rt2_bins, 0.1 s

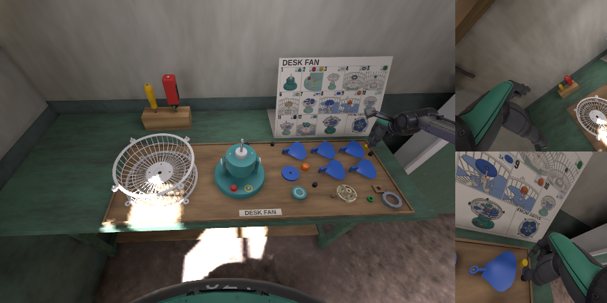R 595 -534 882, 0 0 -100, 91 -42 0, 12, tips 15 27 124, 15 66 125, 6 44 74, -10 40 66, -21 39 60. L 458 393 1487, 1 0 -100, -100 0 -1, 96, tips 15 12 123, 21 -106 124, 4 -106 125, -13 -107 122, -28 -104 102. Base. Head 0 49. Camera 86 2 1427, 64 0 -76, 0 -100 0

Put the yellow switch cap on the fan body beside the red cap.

0 128 128 122 128 128 129 223 128 128 128 128 128 128 128 128 128 128 128 128 128 128 128 128 128 128 128 128 128 0 128 128 128 128 128 128 128 128 128 128 128 128 128 128 128 128 128 128 128 128
